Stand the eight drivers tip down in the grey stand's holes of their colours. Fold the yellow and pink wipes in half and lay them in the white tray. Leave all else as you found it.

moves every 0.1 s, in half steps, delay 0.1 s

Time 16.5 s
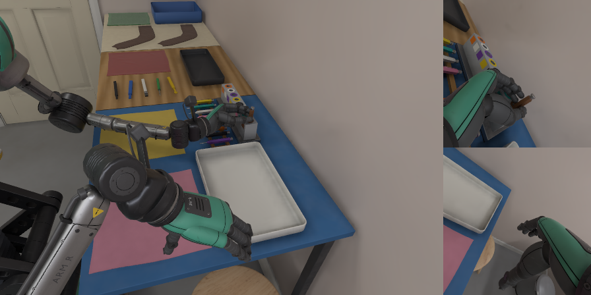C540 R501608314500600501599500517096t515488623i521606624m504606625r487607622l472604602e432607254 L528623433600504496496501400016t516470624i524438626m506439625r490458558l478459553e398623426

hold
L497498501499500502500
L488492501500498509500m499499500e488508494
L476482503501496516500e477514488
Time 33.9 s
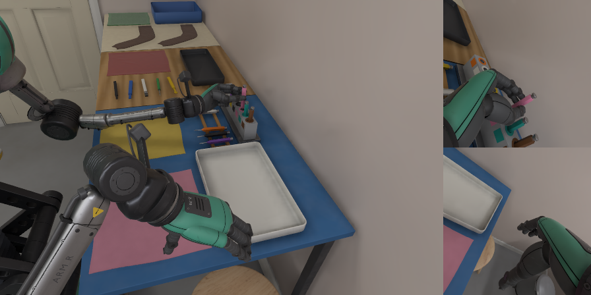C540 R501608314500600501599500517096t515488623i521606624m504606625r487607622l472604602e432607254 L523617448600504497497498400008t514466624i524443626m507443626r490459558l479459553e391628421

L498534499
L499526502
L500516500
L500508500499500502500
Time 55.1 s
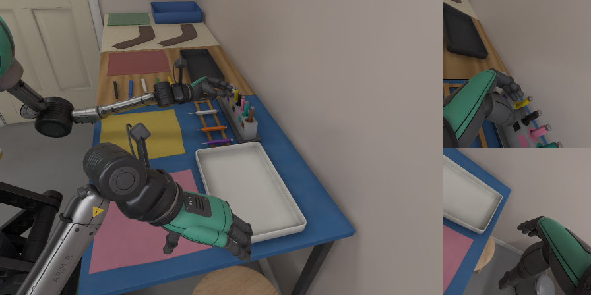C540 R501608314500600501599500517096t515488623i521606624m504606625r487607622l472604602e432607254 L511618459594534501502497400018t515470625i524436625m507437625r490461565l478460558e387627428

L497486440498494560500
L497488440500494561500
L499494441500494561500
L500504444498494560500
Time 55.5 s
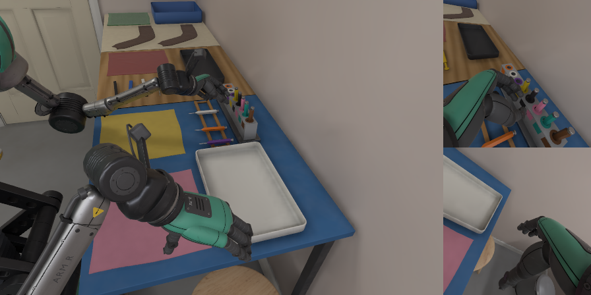C540 R501608314500600501599500517096t515488623i521606624m504606625r487607622l472604602e432607254 L510618446571570504507499400018t515470625i524436625m507437625r490460566l479461560e402622424

L500516444498492560500
L499526445500492561500
L501532446500492561500
L501534446498494560500
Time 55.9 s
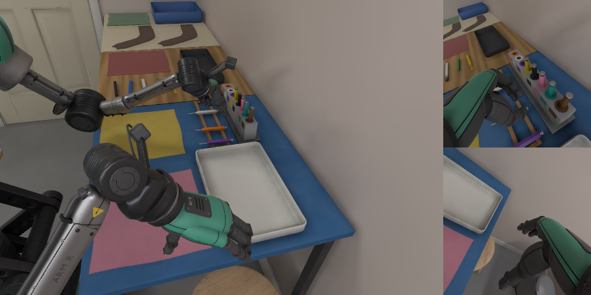C540 R501608314500600500599500517096t515488623i521606624m504606625r487607622l472604602e432607254 L508623435535593507512502401018t515470625i524436625m507437625r490460566l479461560e418613416

L501532449499492558500e566444433
L500528455499494551500e555446416
L500524462500496540500e542450427
L498516474501498525500e525464456
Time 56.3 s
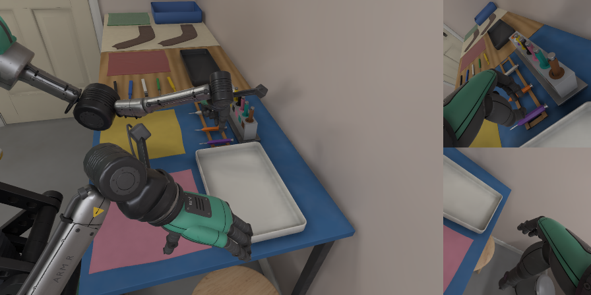C540 R501608314500600501599500517096t515488623i521606624m504606625r487607622l472604602e432607254 L507630425496600506515507401018t515470625i524436625m507437625r490460566l479461560e430601401

L497508489501500512500
hold
hold
hold
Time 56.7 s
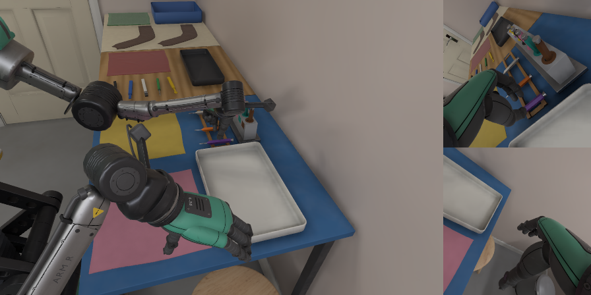C540 R501608314500600501599500517096t515488623i521606624m504606625r487607622l472604602e432607254 L506632422487599507515508402018t515470625i524436625m507437625r490460566l479461560e431599399

L502504501499494497500
L504510500501490494500
L507518499502486492500e505490507
L509524500503484490500e508488511
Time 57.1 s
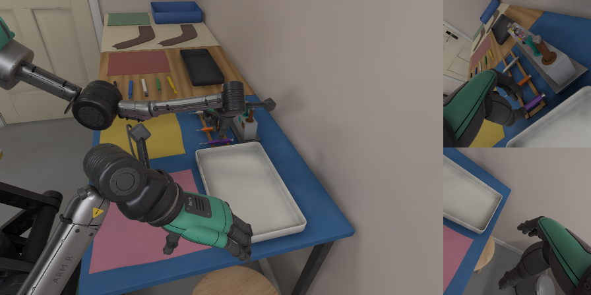C540 R501608314500600501599500517096t515488623i521606624m504606625r487607622l472604602e432607254 L507633422490599506520508402018t515470625i524436625m507437625r490460566l479461560e432598399

L507526504502488492500e506490510
L504526502500494496500e504494505
L502520501e503496504
L502514501e503498504
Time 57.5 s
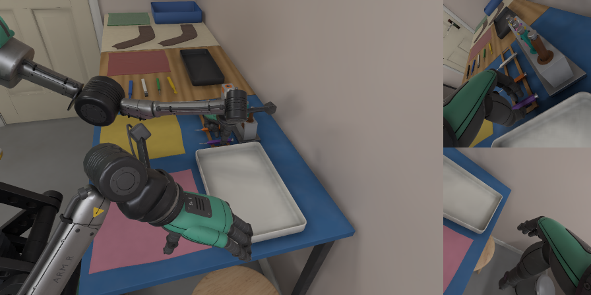C540 R501608314500600501599500517096t515488623i521606624m504606625r487607622l472604602e432607254 L508639423494600507527508404018t515470625i524436625m507437625r490460566l479461560e433596401

Le503498504
hold
hold
hold
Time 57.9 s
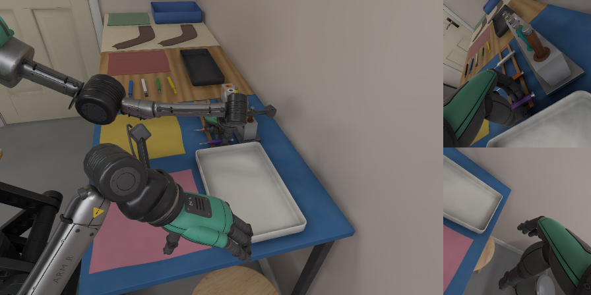C540 R501608314500600501599500517096t515488623i521606624m504606625r487607622l472604602e432607254 L509640423494600506527508404018t515470625i524436625m507437625r490460566l479461560e433596401

Lt500497500i500503500m500503500
L498500499500498500500t500494500i500505500m500505500
Li500505500m500505500
L500500500500500500500t500499500i500505500m500505500
Lt500498499i500501499m500501499
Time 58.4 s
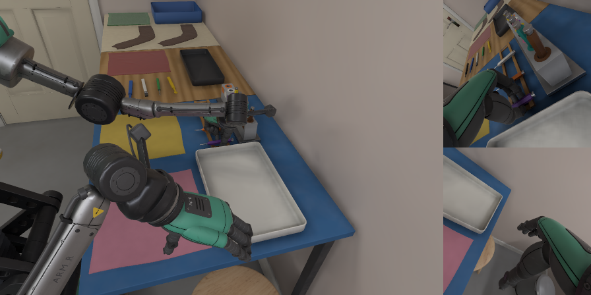C540 R501608314500600501599500517096t515488623i521606624m504606625r487607622l472604602e432607254 L509640423494600506528508404011t515468625i524441626m507441626r490460566l479461560e433596401

Lt500493498i500502499m499502499r500500499l500500499
L500498500t501490497r500500497l501500497
L499486502m500503499
L499472506500500496500t501493498i499503499r500500497l501500497e495508518
L498454521502504483500i499504499m500504498r500500497l500500497
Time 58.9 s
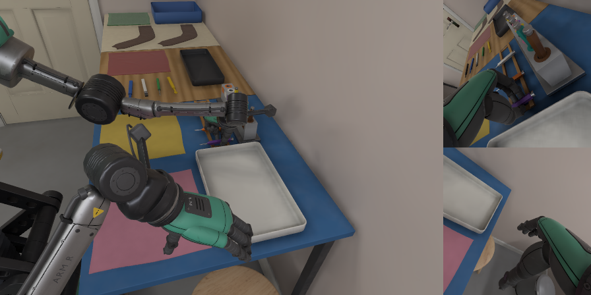C540 R501608314500600501599500517096t515488623i521606624m504606625r487607622l472604602e432607254 L509638423494600506528508404010t515465624i524440626m506440626r490460563l479461557e433596403

L495442540503508468500t500495499r500500497
L490436558504510453500
L489436571504510444500r500499498l500499498
L488438577504512439500
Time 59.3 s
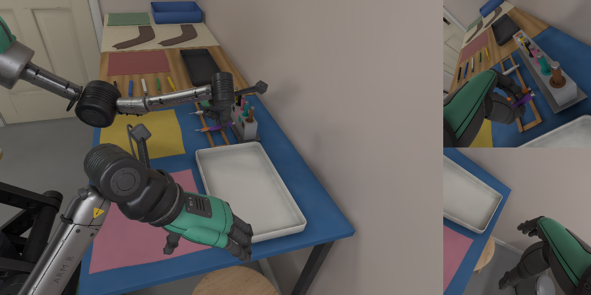C540 R501608314500600501599500517096t515488623i521606624m504606625r487607622l472604602e432607254 L509626432521597508524503403010t515465624i524441625m506441625r490460560l479461555e422610414

L490440576504512439500
L491452574506512440500t500494498r499499499l500499499
L493462571506512440500
L491472570505510437500
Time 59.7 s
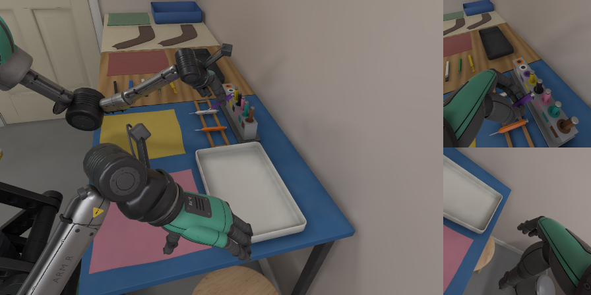C540 R501608314500600501599500517096t515488623i521606624m504606625r487607622l472604602e432607254 L508615448561579508515498401009t515465624i524441625m506441625r490459559l479459553e406620424

L491476570505510437500
L494478569504512439500
L499480567504512439500
L514488556504512439500
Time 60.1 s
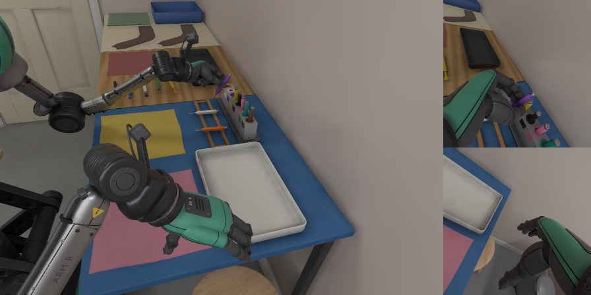C540 R501608314500600501599500517096t515488623i521606624m504606625r487607622l472604602e432607254 L508608463589545503506497400009t515465624i524441625m506441625r490459558l478459553e389626428

L530498547505510442500
L536506530504508453500
L535510516502506465500
L522506505501504480500
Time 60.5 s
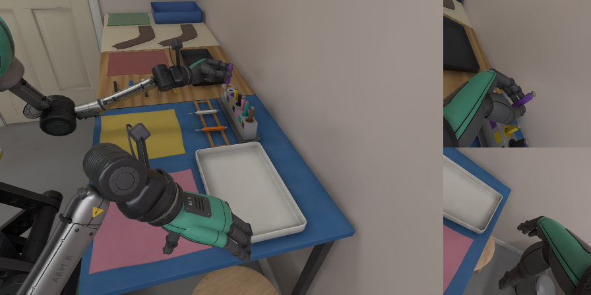C540 R501608314500600501599500517096t515488623i521606624m504606625r487607622l472604602e432607254 L514606471599510497497499400009t515465624i524441625m506441625r490459558l478459553e388628424

L510502498
hold
hold
L500508500
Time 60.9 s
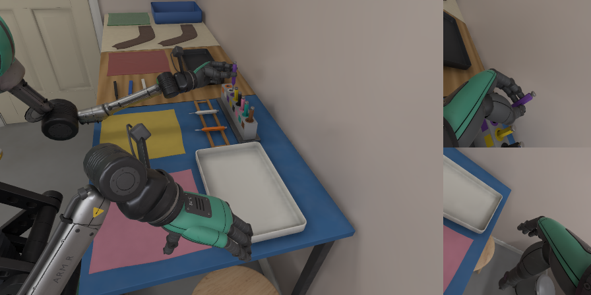C540 R501608314500600501599500517096t515488623i521606624m504606625r487607622l472604602e432607254 L516606471600504496496500400009t515465624i524441625m506441625r490459558l478459553e390628422

L500518500
L501532498e499504488
L501540498500498500500e498504490
L501544498e496504494
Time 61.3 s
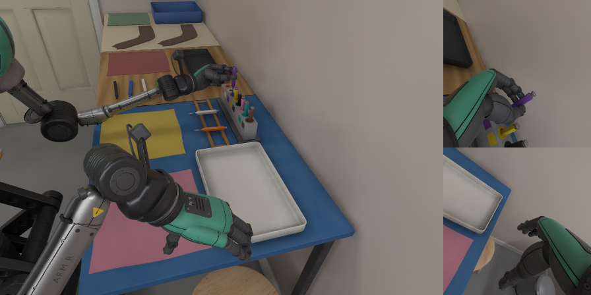C540 R501608314500600501599500517096t515488623i521606624m504606625r487607622l472604602e432607254 L516611471600504496496500400009t515465624i524441625m506441625r490459558l478459553e389628420

L500540500
L500536500
L500534500
L500526500
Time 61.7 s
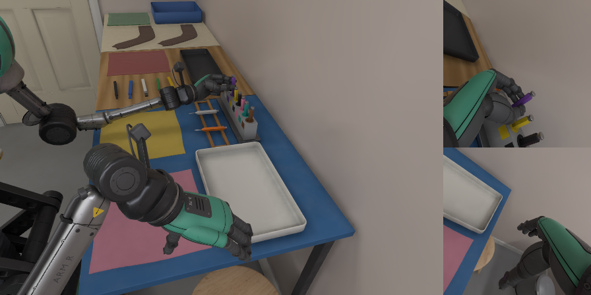C540 R501608314500600501599500517096t515488623i521606624m504606625r487607622l472604602e432607254 L516620471600504497497500400009t515465624i524441625m506441625r490459558l478459553e390629417

L500518500t502495499r500499500
hold
L498504499
hold
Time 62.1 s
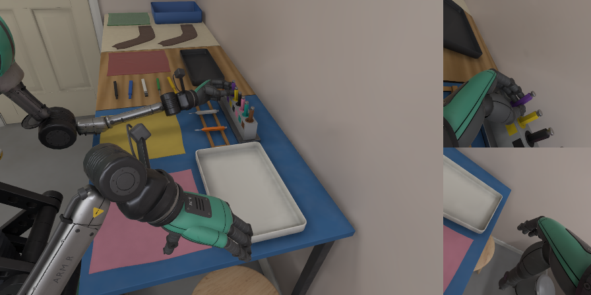C540 R501608314500600501599500517096t515488623i521606624m504606625r487607622l472604602e432607254 L516623471600504497497500400009t515465624i524441625m506441625r490458558l478459553e391630415

hold
Lt500496499m500503499
Lt500499500i500501500m500501500
Lt500501500i500499500m500499500
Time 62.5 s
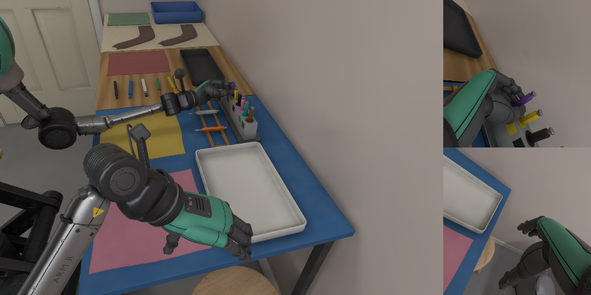C540 R501608314500600501599500517096t515488623i521606624m504606625r487607622l472604602e432607254 L516623471600504497497500400009t516465624i524441625m507441625r490458558l478459553e391630415

Lt500501500i500498500m500499500
Lt500502500i500498500m500498500
Lt500503500i500497500m500497500
hold
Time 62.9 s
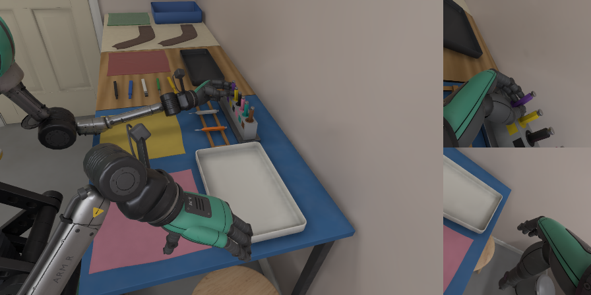C540 R501608314500600501599500517096t515488623i521606624m504606625r487607622l472604602e432607254 L516623471600504497497500400013t515467624i524439626m507439626r490458558l478459553e390630415

Lt500502500r500502503l500500502
Lr500501505l500500503
Lt500501500r500500504l500501503
L497498501r500499503l500501502
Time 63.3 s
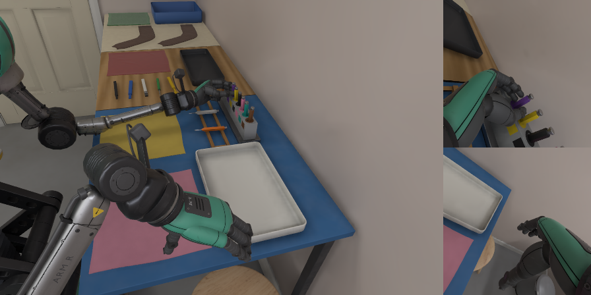C540 R501608314500600501599500517096t515488623i521606624m504606625r487607622l472604602e432607254 L516623471600504497497500400017t515469624i524437626m507437626r490459562l478459555e390630415

L487490503501498507500r500500502l500500502
L475482501502496519500r500500502l500500502
L467476499503492533500
L465476493504490545500r500501501l501500501e472484564
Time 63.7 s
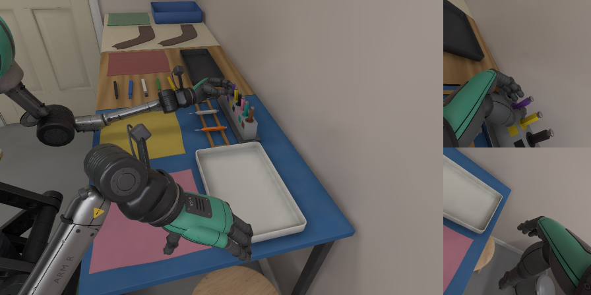C540 R501608314500600501599500517096t515488623i521606624m504606625r487607622l472604602e432607254 L513621471599513499499500400018t515470624i524437626m507437626r490459565l478460557e385629423

L471480487504490554500r500501501l501500501e495480554
L477484484504488558500e522478536
L481486484506488559500l500501501
L483488485506488559500
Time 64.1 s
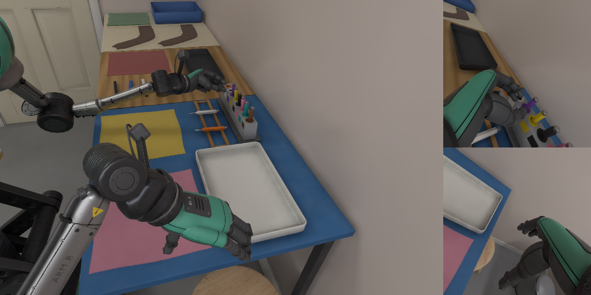C540 R501608314500600501599500517096t515488623i521606624m504606625r487607622l472604602e432607254 L506619469587549508507504400018t515470624i524437626m507437626r490460566l479460558e387625431

L483492485505486561500
L484498487505486561500
L487510486505486561500
L487522486505486561500
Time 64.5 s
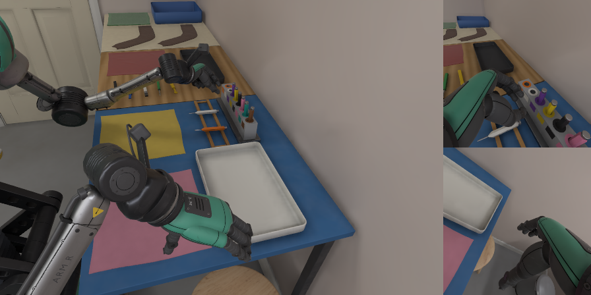C540 R501608314500600501599500517096t515488623i521606624m504606625r487607622l472604602e432607254 L502619466558580518513512402018t515470624i524437626m507437626r490460566l478461559e401619431

L487528486506486559500e560466497
L486532488506488559500e557464493
L488534489506488559500e557462484
L489532487505486556500e556462479
